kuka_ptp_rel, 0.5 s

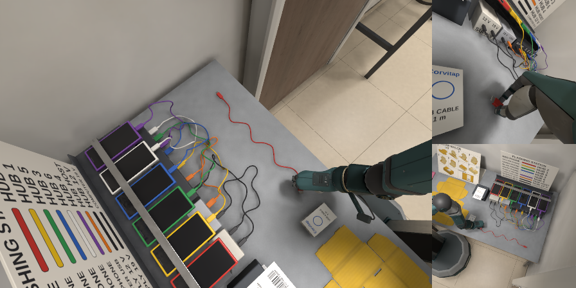R joints -35 66 117 -41 -7, 427 270 16, 6 -6 -100, 76 65 1, 3, tips 13 33 125, 16 59 127, 6 44 66. Torso joints 815. Base. Camera 497 501 719, 27 -16 -95, -64 -77 -5

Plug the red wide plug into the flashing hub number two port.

PTP_REL {A1 2.89, A2 1.84, A3 0.40, A4 -4.46, A5 26.27}
GRIP(0.0)
